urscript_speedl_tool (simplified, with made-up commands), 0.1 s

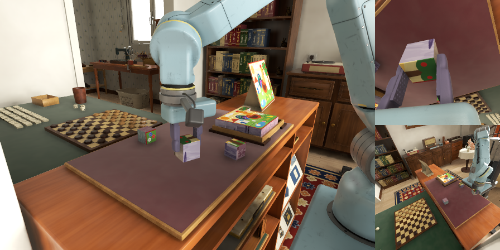R -17 197 424, 0 100 0, -86 0 -52, 39. Base. Camera 309, 0 34 94, 100 0 0

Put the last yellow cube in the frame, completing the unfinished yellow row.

speedl(in_tool([-0.150, -0.240, -0.030, -0.02, 0.00, 0.66]), a=5)
rq_move(152)
set_base([0.000, 0.000, 0.00])
